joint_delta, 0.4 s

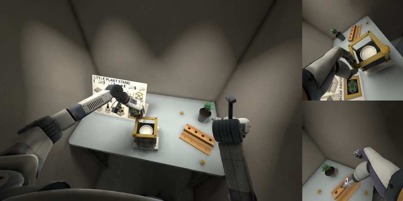R joints 6 13 -17 130 -32 -102 103, 499 -269 1161, 64 6 -76, 9 -100 0, 96, tips 15 -12 123, 21 106 124, 4 106 125, -13 107 122, -28 104 102. L joints 41 40 -53 81 85 -63 -59, 545 183 1007, 0 1 -100, -17 99 1, 15, tips 16 -31 124, 23 -63 125, 6 -60 125, -10 -41 57, -19 -35 60. Torso joints 938. Base. Camera 128 16 1647, 65 13 -75, 19 -98 0

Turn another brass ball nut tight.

R499500500502500500500500t500500500i500500500r500500500 L623370433264566209015485t502471488i498516494m499513494r500500500l501499500 B500500500
